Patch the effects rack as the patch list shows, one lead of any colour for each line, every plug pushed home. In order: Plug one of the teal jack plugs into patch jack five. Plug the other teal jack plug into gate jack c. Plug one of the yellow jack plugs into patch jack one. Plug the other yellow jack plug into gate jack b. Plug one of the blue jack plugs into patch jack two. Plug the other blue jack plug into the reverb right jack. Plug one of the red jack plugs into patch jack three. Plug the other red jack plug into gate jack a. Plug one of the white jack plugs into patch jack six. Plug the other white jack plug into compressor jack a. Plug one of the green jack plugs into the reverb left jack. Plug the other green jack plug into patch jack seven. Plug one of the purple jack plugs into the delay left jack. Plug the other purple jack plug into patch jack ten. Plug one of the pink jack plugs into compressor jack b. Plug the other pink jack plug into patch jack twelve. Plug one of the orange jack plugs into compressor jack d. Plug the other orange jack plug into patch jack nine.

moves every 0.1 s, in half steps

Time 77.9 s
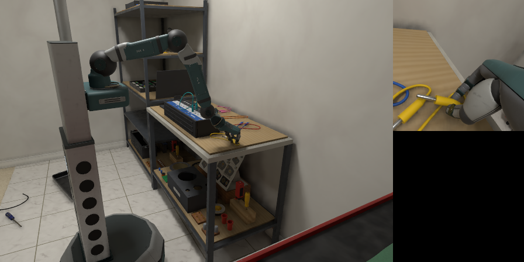C521 R555631564519591537593496462003t515533624i516557625m507545563e482505549

R497506495527524488500i502488496
R497506495526524485500
R496506494526522485500
R496508494526520483500
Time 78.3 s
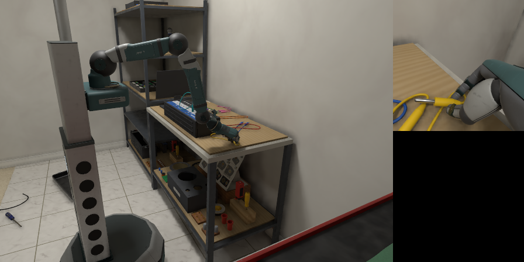C521 R555631564536579550584497445003t514534623i516558626m507545563e483509548

R497508495527520481500
R496508494527518481500
R497510495528516479500
R496510494528516478500
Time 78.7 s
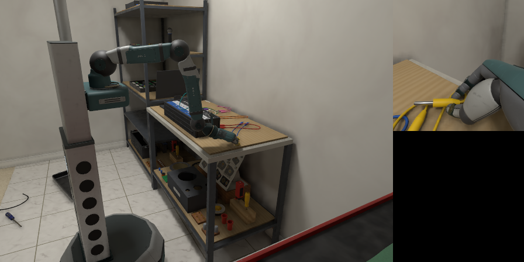C521 R555632563553562558576497435002t515534623i516558626m507545563e484515548

R497510495529514476500
R497510495526512477500
R497506497516506484500t504512497i502486495
R499502497506502494500
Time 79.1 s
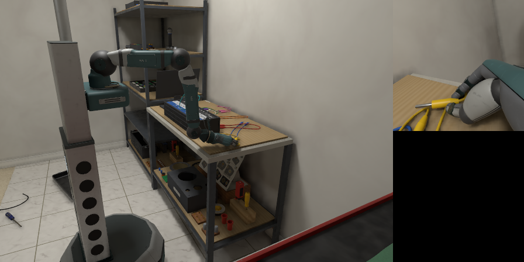C521 R555632563563545563571498430002t516535623i516558626m507545563e485525548

hold
hold
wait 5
Rt502512496
hold
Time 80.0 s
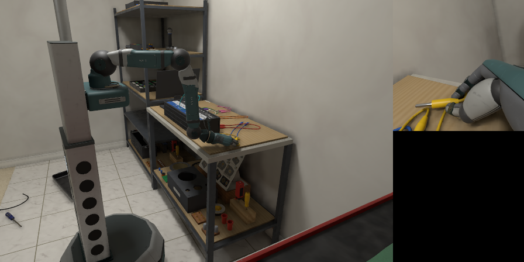C521 R555632563563545563571498430002t517535624i516558626m507545563e485525548

hold
hold
Rt501510497i501488496
Rt501504499i501495499
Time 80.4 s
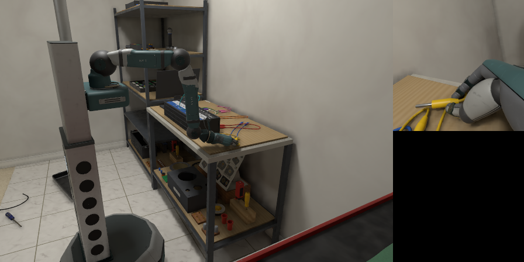C521 R555632563563545563571498430002t516535624i516558626m507545563e485525548

Rt500499500i500501500
Rt500497500i500503500
Rt500497500i499503500
hold
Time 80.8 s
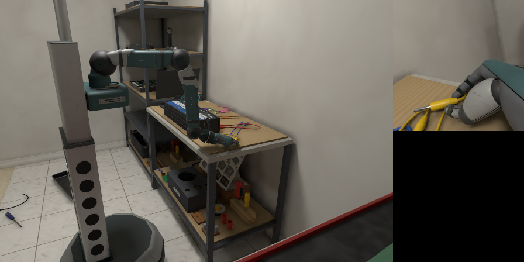C521 R555632563563545563571498430006t517532624i516561626m507545563e485525548

Rt500498500i500501500
hold
Ri500502500
Ri500501500
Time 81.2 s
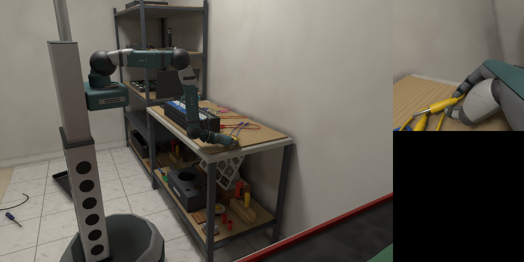C521 R555632563563545563571498430008t517531624i516562626m507545563e485525548

hold
hold
R499500502497500501500t500499500
R503498509492496506500t499492500i500506499m500500502
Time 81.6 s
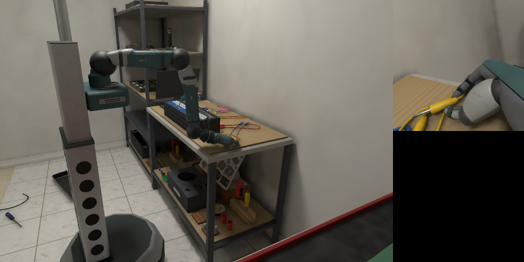C521 R555632563563546562571498430008t517531624i516563626m507545563e485525548

R509494518484490512500t498490500i499507499m500499507
R512492521479488514500t498490500m500499505
R510492520481488515500m499500506
R506494513489492509500t499497501i500500501m500500502
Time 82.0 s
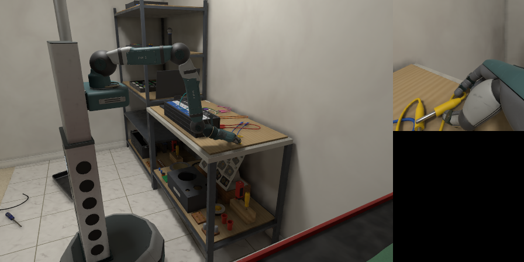C521 R557631567553560560577496436020t515521624i515569625m506544570e485519550

Rt499498501i500499500m500500502
Rt500501501i500499500m500500502
Rt500503500
Rt501504500m500500502
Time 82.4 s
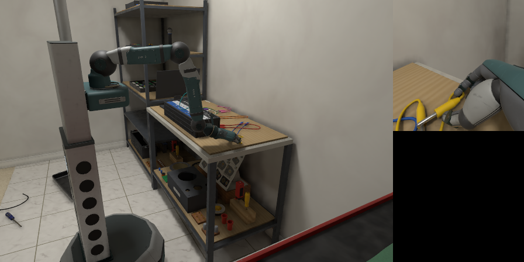C521 R557631567553560560577496436020t515521625i515569625m506544572e485518550

R500502500t500507500i500497500m500500503
R500506500t500503500i500499500
R500508500t500505499i500495499m500500501
Rt500509498i501491498m500500497
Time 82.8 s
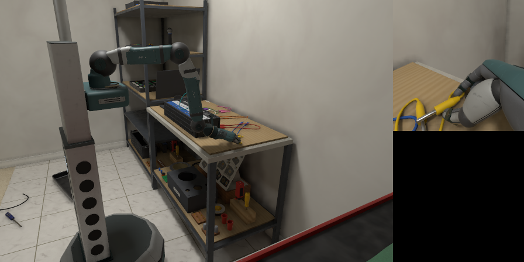C521 R557632567553560560577496436015t517525624i515566625m506543574e485518550

Rt500510498i501491498
Rt499510498i501492498m500500497
Rt499510498i501494499m500500497
Rt499510498i501494499m500500497
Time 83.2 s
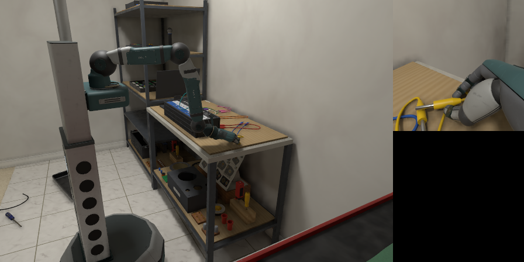C521 R557632568552560560577496436006t518530624i516559624m507543570e485518550

Rt499510497i501493498m500500497
Rt499510497i501492498m500500497
Rt498507498i500495499m500500497
Rt498504500i500498500m500500497
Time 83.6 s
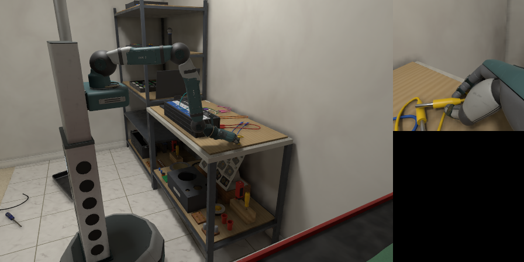C521 R557632567553560560577496436004t518532623i516558624m507544566e485519550

Rt498502500i499500500m500501498
Rt498501500i500501500
Rt498500500m500500502
Ri500501500m500500503
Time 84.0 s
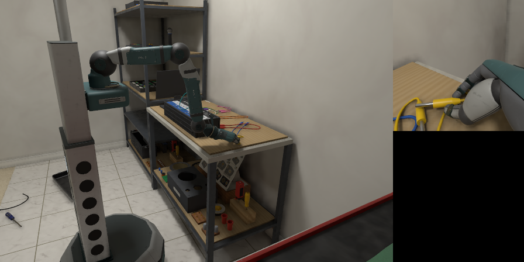C521 R557632567553560560577496436006t518531624i516560625m507544566e485519550

R501502503t498501500i499500500m500500502
R505500512499498502500t497500500i499501500m500499503
R507498519499496502500t498497500i500504500m500498504
R508498515t498495500i499504500m500500503
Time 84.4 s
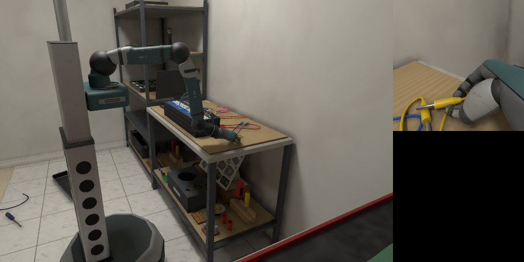C521 R558632570551561561578497438006t516532624i516563625m507543570e484518551

Rt499495501i500504501m500500503
Rt499495501
Rm499500502
Rm499500502
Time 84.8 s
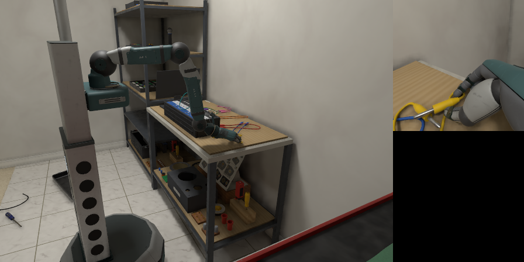C521 R558631570551561561578497438011t516528624i515566626m506543572e484518551

R498504499t500502500i500496499m500501502
R500508500t500507499i501492498m500501500
R500510500t500508498i501491498m500500497
Rt499508498i501493498
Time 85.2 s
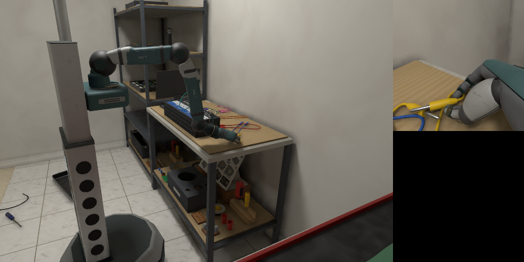C521 R557632570551561561578497438006t518531624i516560624m506544571e485519552

Rt498509498i500494498m500500497
Rt498509498i501494498m500500497
Rt498510497i501493498m500500497
Rt498510497i501492498m500500497
